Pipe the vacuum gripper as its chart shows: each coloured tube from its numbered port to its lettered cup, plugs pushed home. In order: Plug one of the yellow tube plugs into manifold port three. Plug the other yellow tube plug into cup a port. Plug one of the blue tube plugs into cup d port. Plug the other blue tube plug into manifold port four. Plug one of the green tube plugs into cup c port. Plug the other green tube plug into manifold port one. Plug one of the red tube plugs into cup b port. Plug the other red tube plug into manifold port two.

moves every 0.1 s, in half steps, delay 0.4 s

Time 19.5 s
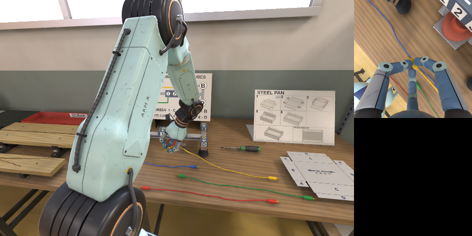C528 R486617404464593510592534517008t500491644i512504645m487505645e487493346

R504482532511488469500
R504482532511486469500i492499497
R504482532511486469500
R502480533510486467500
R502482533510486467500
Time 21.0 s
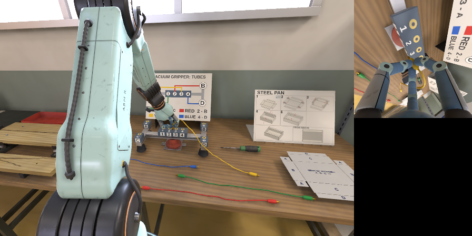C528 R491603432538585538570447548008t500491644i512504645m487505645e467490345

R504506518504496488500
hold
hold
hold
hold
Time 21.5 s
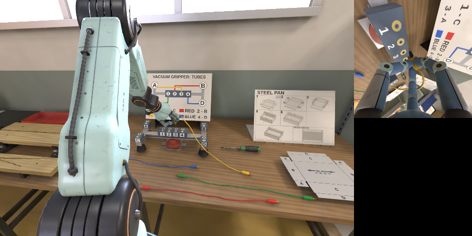C528 R492602440550572547553431549008t500491644i512504645m488505645e464494351

R505512496496498501500
R508522493492498502500
R506520494i491500496
R503516497
hold
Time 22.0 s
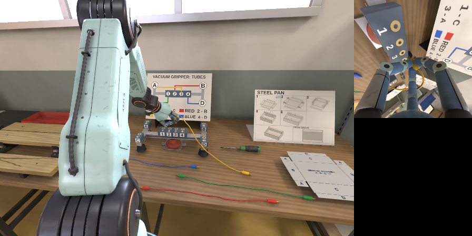C528 R493603440550573547553431550008t500491644i512504645m488505645e464494351

hold
R500500500
hold
hold
hold
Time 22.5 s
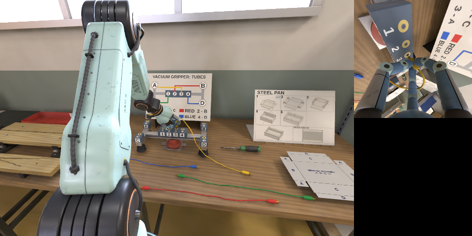C528 R494607439549574545553433552008t500491644i512504645m487505645e465496353

R498502501
R498506501
R499508503
R501506502
R500506500
hold
R500504500t500499500
R502502499i491499496
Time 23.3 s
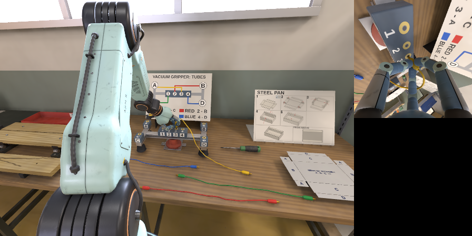C528 R493608440549574545553433552008t500491644i512504645m487505645e465497354

hold
Rt500501500i493498497m507497497
hold
hold
Rt500501499
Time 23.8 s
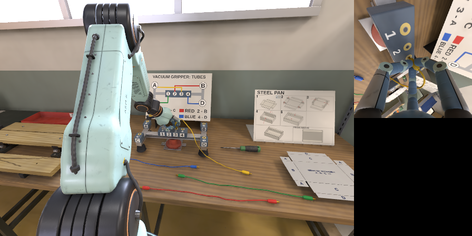C528 R493609439549574545553433552009t500490644i512505645m487505645e465497354

hold
Rt500502499i491497496m510497496
Rm510497495
R501502502498500501500
R501502504495500504500i490497495
R501502504492500502500
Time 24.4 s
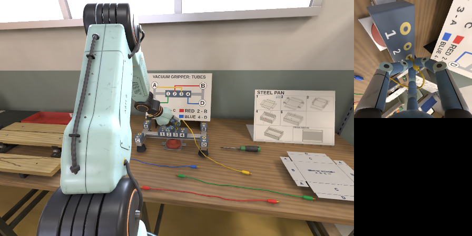C528 R493609439549574545553433552008t500491644i512505645m487505645e465497354

R497504503493498492500
R496506499501500485500
R496508495514500491500
R500506494518500503500
R505504496509500516500
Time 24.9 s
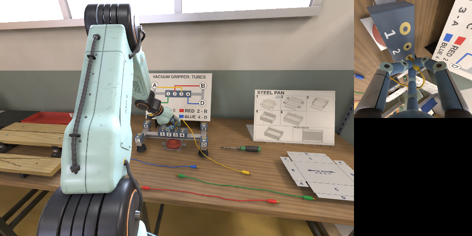C528 R493609440550575542552435555007t500492644i512504645m488505645e465498355

R507502502497500518500
R506502506484500509500
R501502508485498499500m510498496
R495504504492498490500
R496506499501500489500
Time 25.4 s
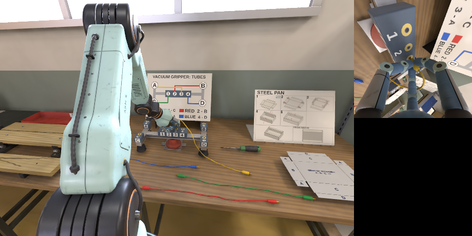C528 R494610439547574548555433550007t500492643i512505645m488504645e466496353

R499504498505500496500i490498496m511498495
R502502499507500502500
hold
hold
hold
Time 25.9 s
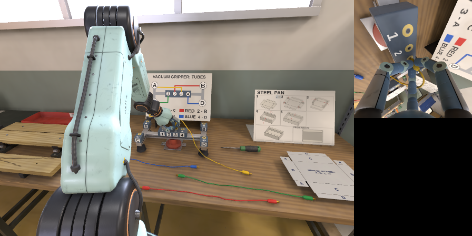C528 R493610439550574544552433553007t500492643i512505645m487505645e464498355

Ri495499498m506499498
Ri500499500m501500500
Rt500498500i502501500m498501500
Rt500495500i503502500m496502500
Rt500491501i505504500m495504500
Rt500491502i505505501m495504501
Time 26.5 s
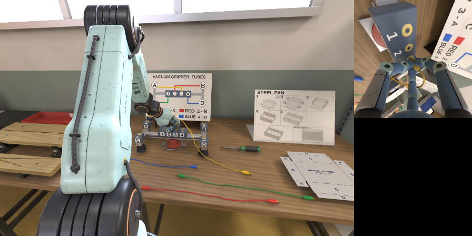C528 R493610439550574546552433552007t500492643i512505645m487505646e465497354

Rt500493503i503503501m498503501
Rt500496502i501502501
Rt500497501
Rm500501500
R502496499494500506500
